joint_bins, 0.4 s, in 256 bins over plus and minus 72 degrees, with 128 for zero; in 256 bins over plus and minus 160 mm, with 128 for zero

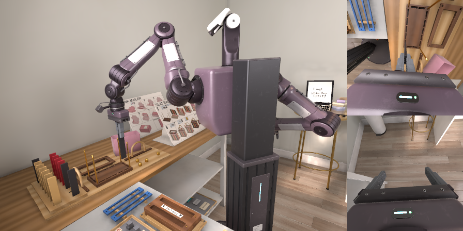R joints -49 31 12 126 25 -60 51, 323 -478 -6, 40 -55 -73, -81 -59 0, 110. L joints 144 -4 101 135 44 32 69, 208 478 208, -1 0 -100, 88 48 -1, 5. Torso joints 663. Base. Camera -721 499 542, 92 -28 -27, -31 -95 -6

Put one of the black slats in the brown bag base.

128 128 128 128 128 128 128 255 120 137 138 128 125 113 129 0 128 128 128 128
